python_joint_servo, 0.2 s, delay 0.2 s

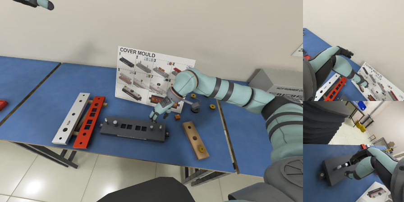R joints 46 61 -45 115 -104 78 110, 387 -147 112, 0 3 -100, -15 99 3, 32, tips 13 17 104, 20 62 105, 6 62 106. L joints 107 78 -54 127 98 -86 163, 461 99 511, 41 -75 -52, -86 -51 7, 81, tips 13 10 103, 18 -89 104, 3 -89 105. Torso joints 259. Base. Head -16 45. Camera 127 -21 580, 60 -19 -77, -27 -96 3
right.servo_j([0.798, 1.068, -0.777, 2.002, -1.810, 1.356, 1.917])
right.gripper.move(0.032)
right.move_thumb(0.013, 0.017, 0.104)
right.move_index(0.020, 0.062, 0.105)
right.move_middle(0.006, 0.062, 0.106)
left.servo_j([1.864, 1.355, -0.949, 2.217, 1.712, -1.508, 2.836])
left.gripper.move(0.081)
left.move_thumb(0.013, 0.010, 0.103)
left.move_index(0.018, -0.089, 0.104)
left.move_middle(0.003, -0.089, 0.105)
torso.move(0.259)
base.move(0.000, 0.000, 0.000)
head.move(-0.277, 0.781)

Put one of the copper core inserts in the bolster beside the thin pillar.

right.servo_j([0.703, 1.292, -0.717, 1.964, -1.684, 1.421, 1.784])
right.gripper.move(0.036)
right.move_thumb(0.013, 0.015, 0.104)
right.move_index(0.020, 0.063, 0.105)
right.move_middle(0.006, 0.064, 0.105)
base.move(0.000, 0.000, 0.001)
